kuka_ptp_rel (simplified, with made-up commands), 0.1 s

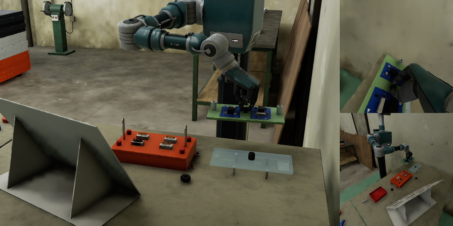R joints 82 13 -91 101 89 -51 -12, 399 200 159, 1 3 -100, -13 99 2, 1, tips 14 35 124, 19 57 126, 6 43 66, -9 41 58, -21 38 54. Torso joints 727. Base. Camera 1604 542 624, -83 -43 -37, -46 89 0

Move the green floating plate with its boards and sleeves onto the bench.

PTP_REL {A1 -2.11, A2 -0.60, A3 -1.52, A4 -1.22, A5 -2.04, A6 1.59, A7 -0.43}
GRIP(0.0)
